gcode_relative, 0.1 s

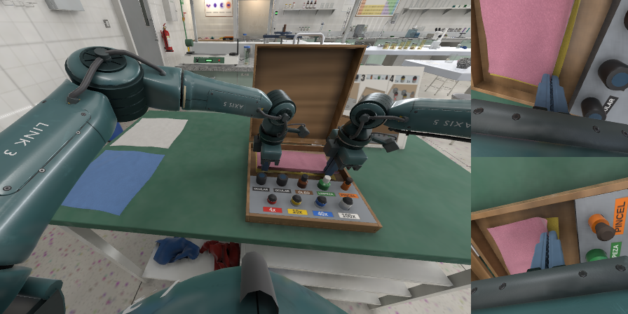R 487 -247 834, 13 0 -99, -99 -2 -13, 2. L 489 -50 833, 14 1 -99, -99 0 -14, 2. Base. Head 6 40. Camera 114 8 1181, 76 8 -64, 10 -100 0

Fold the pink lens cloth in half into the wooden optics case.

T1 G91 G1 X0.0 Y0.0 Z0.0 A0.0 B0.0 C0.0 S23.9
T2 G91 G1 X0.0 Y0.0 Z0.0 A0.0 B0.0 C0.0 S23.9
